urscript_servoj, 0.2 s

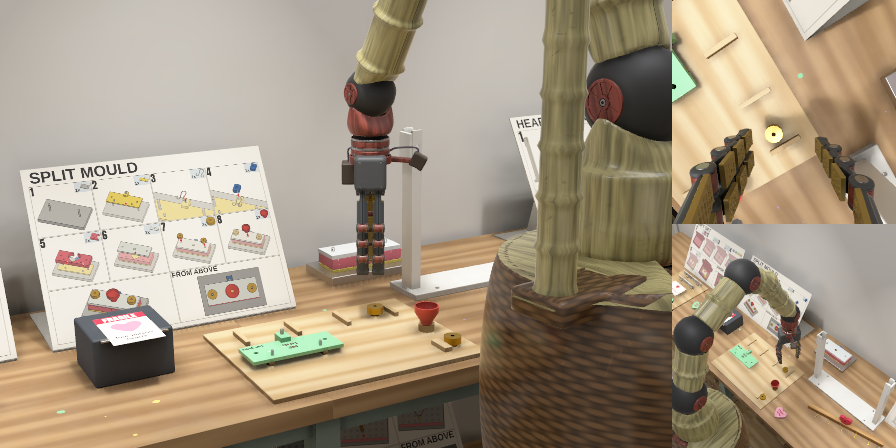R joints 0 20 39 91 1 30 -54, 565 6 106, 0 0 -100, 81 -59 0, 70. Torso joints 262. Camera -741 958 604, 80 -54 -26, -56 -83 -1
servoj([-0.0071, 0.3439, 0.6870, 1.5877, 0.0098, 0.5218, -0.9443])
rq_move(121)
set_torso([0.262])

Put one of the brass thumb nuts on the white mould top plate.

servoj([-0.0134, 0.3563, 0.7154, 1.6016, 0.0221, 0.4740, -1.0451])
